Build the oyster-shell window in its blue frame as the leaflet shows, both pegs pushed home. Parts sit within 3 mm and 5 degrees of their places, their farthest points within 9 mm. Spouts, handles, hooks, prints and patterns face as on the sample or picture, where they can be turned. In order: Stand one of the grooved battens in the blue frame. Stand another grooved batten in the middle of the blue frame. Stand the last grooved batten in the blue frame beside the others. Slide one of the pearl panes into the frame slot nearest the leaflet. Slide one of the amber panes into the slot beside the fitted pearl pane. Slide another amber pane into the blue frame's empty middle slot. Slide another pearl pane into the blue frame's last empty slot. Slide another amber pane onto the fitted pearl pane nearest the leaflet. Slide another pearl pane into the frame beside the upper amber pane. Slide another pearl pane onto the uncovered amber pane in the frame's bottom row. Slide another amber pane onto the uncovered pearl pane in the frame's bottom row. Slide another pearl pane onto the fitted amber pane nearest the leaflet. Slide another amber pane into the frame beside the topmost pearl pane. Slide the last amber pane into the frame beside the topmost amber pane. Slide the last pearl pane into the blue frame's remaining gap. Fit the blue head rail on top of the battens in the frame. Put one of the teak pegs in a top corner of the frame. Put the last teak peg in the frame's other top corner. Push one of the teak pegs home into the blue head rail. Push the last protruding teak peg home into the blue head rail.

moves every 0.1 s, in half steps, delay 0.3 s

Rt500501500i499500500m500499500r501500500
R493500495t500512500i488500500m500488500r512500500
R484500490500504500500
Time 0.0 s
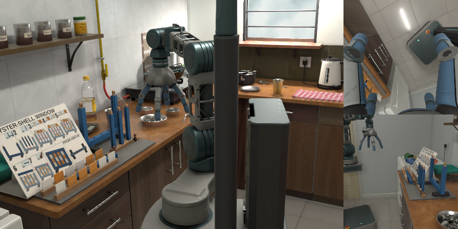C517 R489606601500600500482500402160t500407658i593500658m500593658r407500658e522550539

R464502480500508500500t500511499i489500499m500489499r511500499
R440504465500512500500t500510499i490500499m500490499r510500499
R422506456500516500500t500511500i489500500m500489500r511500500e479502483
R413508450500518500500t500513500i488500500m500488500r512500500
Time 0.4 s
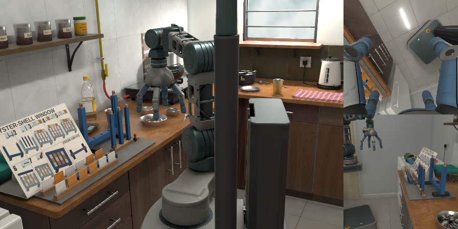C517 R485606599500600500480500402144t500419658i582500658m500582658r418500658e522550539

R408508444500518500500t500513500i488500500m500488500r512500500
R410504444500520500500t500512500i488500500m500488500r512500500
R409508442500520500500t500512500i488500500m500488500r512500500
R411508438500520500500t500512500i488500500m500488500r512500500
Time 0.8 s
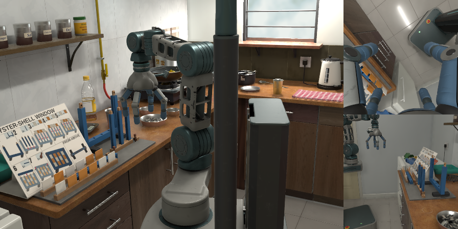C517 R468607589500600500467500406115t500434657i569500658m500569658r431500658e517550537

R414508435500520500500t500512500i488500500m500488500r512500500
R418506433500520500500t500512500i488500500m500488500r512500500
R418506431500520500500t500512500i488500500m500488500r512500500
R421506428500520500500t500512500i488500500m500488500r512500500
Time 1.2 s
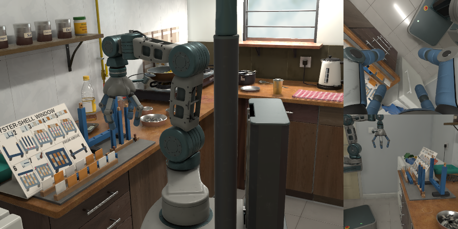C517 R449609575500600500453500412087t500449657i555500658m500555658r445500658e510550538

R424506423500522500500t500512500i488500500m500488500r512500500
R428506421498522502500t500512500i487500500m500487500r513500500
R430506418498522502500t500512500i487500500m500487500r513500500
R434506418500522500500t500505500i487500500m500487500r513500500
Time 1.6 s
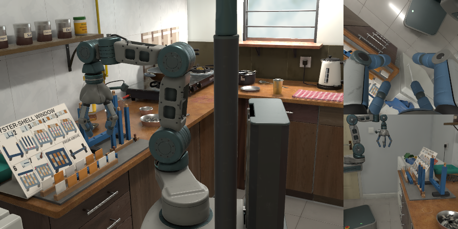C517 R432610560501600500440501420058t500464658i541500658m500541658r459500658e500550539

R437508413500522500500t500505500i494500500m500494500r506500500
R443508410498522500500i494500500m500494500r506500500
R447506410498524502500t500504499i496500498m500496498r504500498
R448506407500524502500t500507497i490500496m500490496r510500496
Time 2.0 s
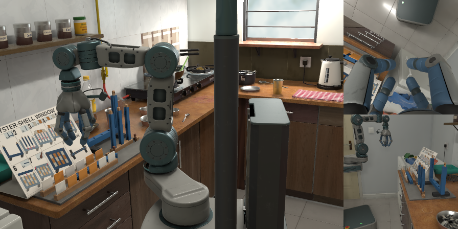C517 R418612542501600501427501431034t500474658i527500658m500527658r473500658e489550537

R451508403500522500500t500501500i499500500m500499500r501500500
R457508402498522500500t500498501
R461506401498522500500
R465506400500524502500
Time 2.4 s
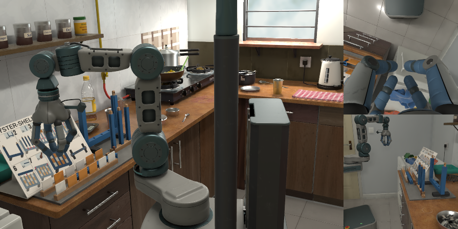C517 R407613521501600501417501445021t500480656i520500655m500520656r480500656e478550532

R467508398500524502500
R471508397498522500500
R475506397498522500500
R479506396498522500500
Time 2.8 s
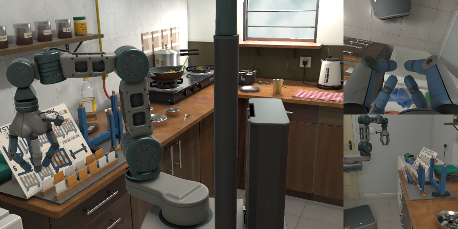C517 R399615500500600501408500460028t500477657i523500657m500523657r477500657e467550524

R483506399500520502500
R487506409500520502500
R490506429498516500500
R492504455498510500500
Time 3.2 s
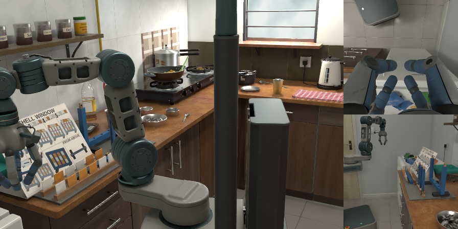C517 R394616478500600501403500475028t500476657i523500657m500523657r477500657e457551513

R496500478
R501500492
R500500498
hold
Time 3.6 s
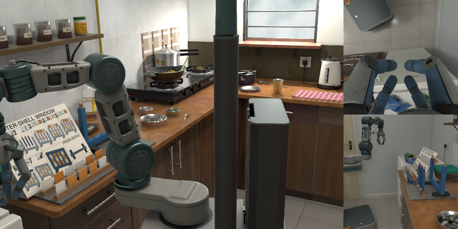C517 R393617466500600500401500483028t500476657i523500657m500523657r477500657e453552506

hold
hold
hold
B500500496
B500500490
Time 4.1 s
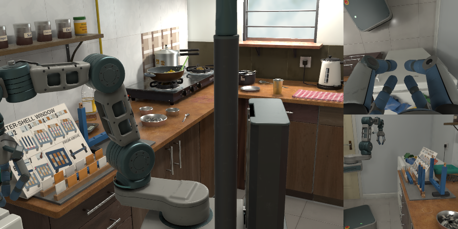C517 R393617466500600500401500483028t500476657i523500657m500523657r477500657e453552506

B500500482
B500500475
R500500502 B500500469
B500500463
R500500502 B500500457
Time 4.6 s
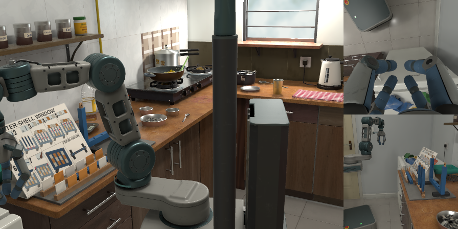C517 R392617471500600500401500487028t500476657i523500657m500523657r477500657e453552509

B500500451
R500500502 B500500447
B500500442
B500500437
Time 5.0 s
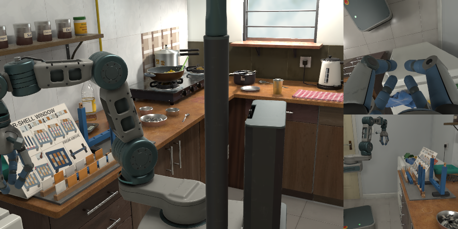C517 R389617487500600500400500499028t500476657i523500657m500523657r477500657e456552518

B500500432
B500500429
R500500502500502500500 B500500426
B500500423
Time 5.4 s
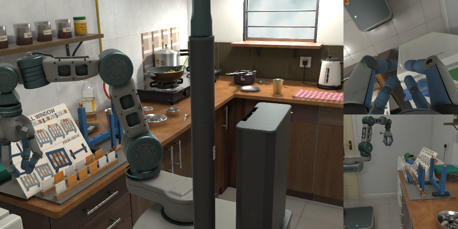C517 R390617511500600500402500517028t500476657i523500657m500523657r477500657e461552530

B500500421
B500500419
B500500417
B500500417
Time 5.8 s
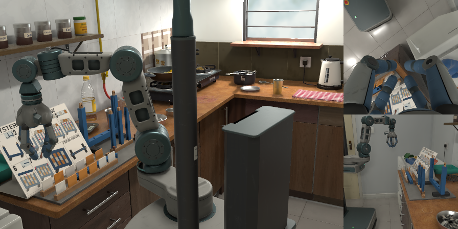C517 R396617541500600500409500540028t500476657i523500657m500523657r477500657e470552543

B500500417
B500500418
B500500419
B500500421
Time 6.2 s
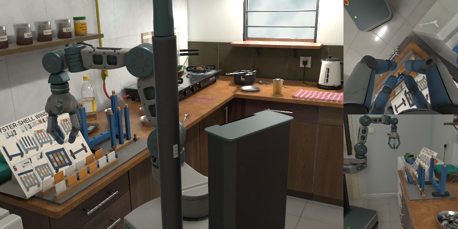C517 R411617571500600500422500562028t500476657i523500657m500523657r477500657e483552555

B500500423
B500500425
B500500429
B500500433
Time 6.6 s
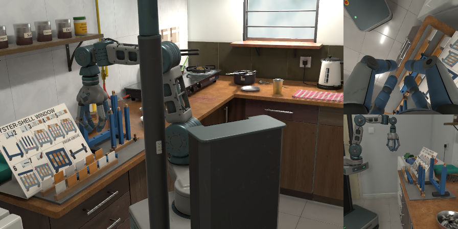C517 R432617596500600500440500580028t500476657i523500657m500523657r477500657e498552562

B500500437
B500500442
B500500447
B500500452
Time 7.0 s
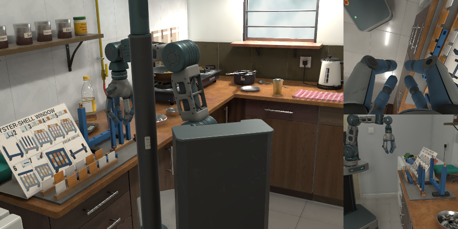C517 R456617613500600500458500591028t500476657i523500657m500523657r477500657e512552565

R498500498 B500500458
B500500465
B500500471
B500500477
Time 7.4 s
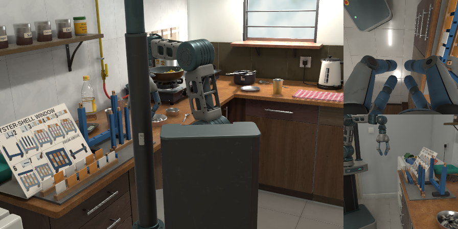C517 R475617621500600500473500596028t500476657i523500657m500523657r477500657e522552566

B500500483
R498498500500498500500 B500500490
hold
B505500500
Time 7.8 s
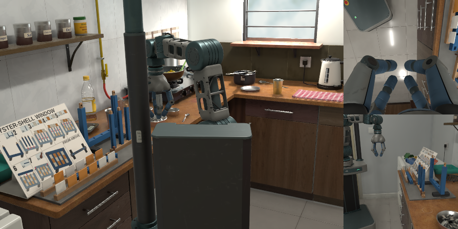C517 R485617625500600500482500598028t500476657i523500657m500523657r477500657e527552565

B512500501
B521500500
R500502502 B529500500
B536500500
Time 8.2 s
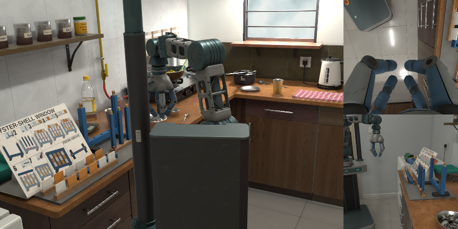C517 R487617626500600500482500598028t500476657i523500657m500523657r477500657e528552568

B542500500
B548500500
B554500500
B559500500
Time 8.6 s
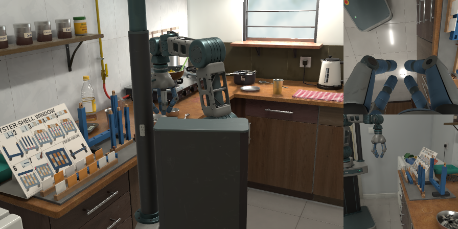C517 R489617640500600500482500598028t500476657i523500657m500523657r477500657e530552583

B563500500
B566500500
B568500500
B569500500
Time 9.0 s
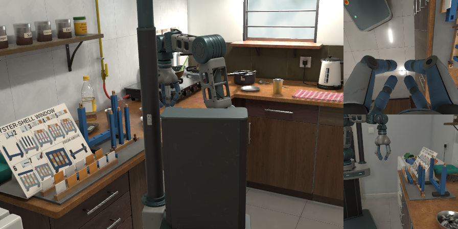C517 R493617665500600500482500598028t500476657i523500657m500523657r477500657e534552609

B569500500
B568500499
B566500499
B563500500
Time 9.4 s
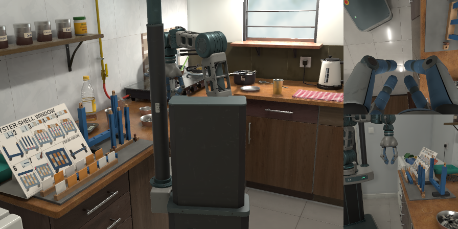C517 R498617695500600500482500598028t500476657i523500657m500523657r477500657e540552639

B559500500
B554500500
B549500500
B543500500
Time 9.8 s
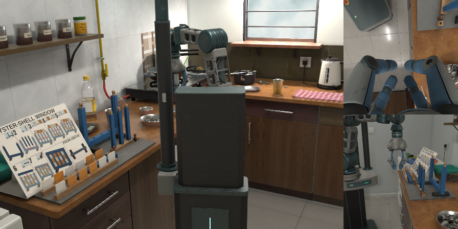C517 R503617724500600500482500598028t500476657i523500657m500523657r477500657e544552667

B537500500
B530500500
B522500500
B513500500
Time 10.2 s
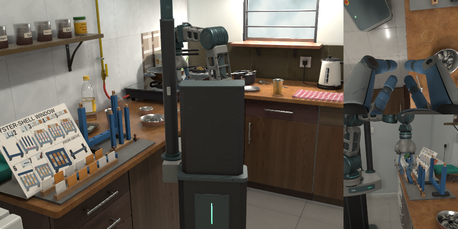C517 R507617745500600500482500598028t500476657i523500657m500523657r477500657e548552686

B505500500
B501500504
B500500514
B500500526
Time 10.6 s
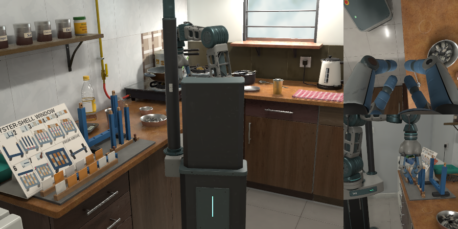C517 R508617753500600500482500598028t500476657i523500657m500523657r477500657e549552693

B500500536
R498500498 B500500545
B500500553
R498500498 B500500560
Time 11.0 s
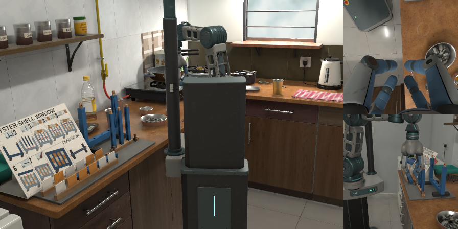C517 R502617751500600500477500597028t500476657i523500657m500523657r477500657e544552693

B500500566
B500500571
B500500575
B500500577
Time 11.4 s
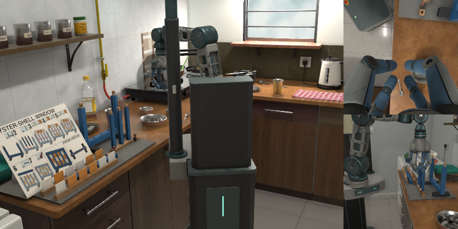C517 R481617742500600500461500592028t500476657i523500657m500523657r477500657e532552693

B500500578
B500500578
B500500576
B500500571
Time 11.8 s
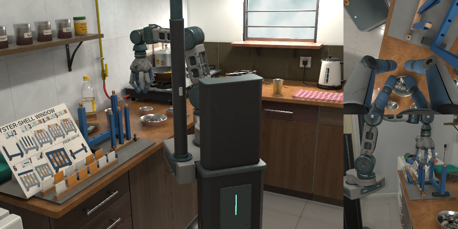C517 R455617725500600500440500580028t500476657i523500657m500523657r477500657e516552689

R500500500 B500500566
B500500560
B500500553
B500500544
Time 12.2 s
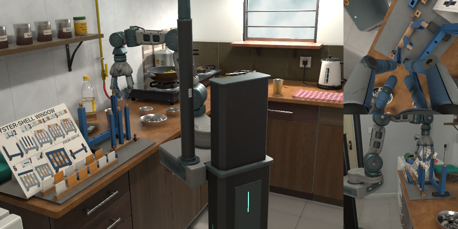C517 R435617703500600500424500565028t500476657i523500657m500523657r477500657e503552681

B500500534
B500500524
R502500502 B500500514
R503500504
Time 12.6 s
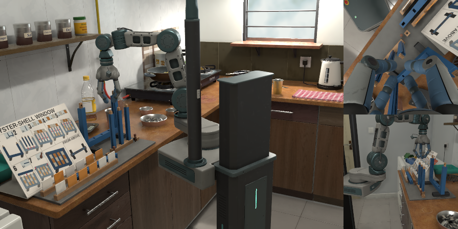C517 R424617685500600500415500552028t500476657i523500657m500523657r477500657e496552675

hold
hold
hold
R505508503
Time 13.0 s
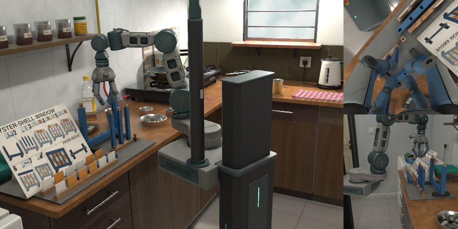C517 R423617681500600500413500549028t500476657i523500657m500523657r477500657e495552674

R510518509
R517532515
R519542517
R514544512500502500500
